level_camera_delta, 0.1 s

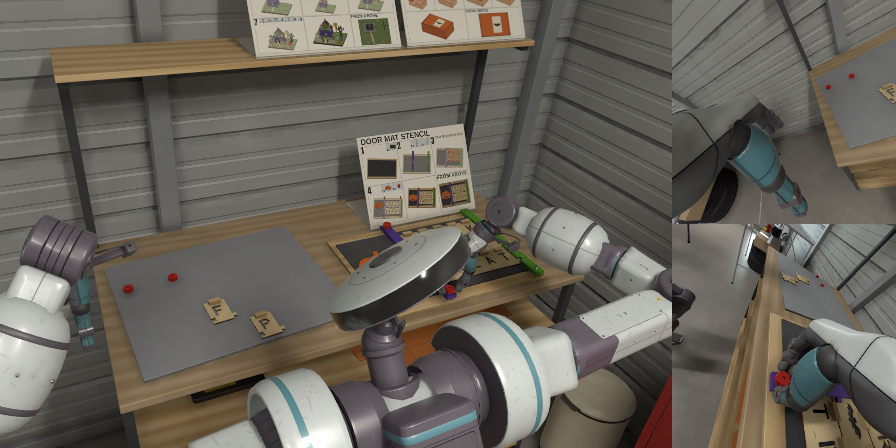R 369 972 1273, 1 100 0, -100 1 -8, 28, tips 21 34 153, 30 82 155, 6 83 154. L -431 718 795, -1 100 0, 66 0 -75, 119, tips 21 14 152, 30 -130 154, 6 -130 154. Base. Camera 1021, 3 53 85, 100 -6 0

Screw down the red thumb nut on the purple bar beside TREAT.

R500501500500500500484t500507500i500493500m500493501 L500500500 B500500500
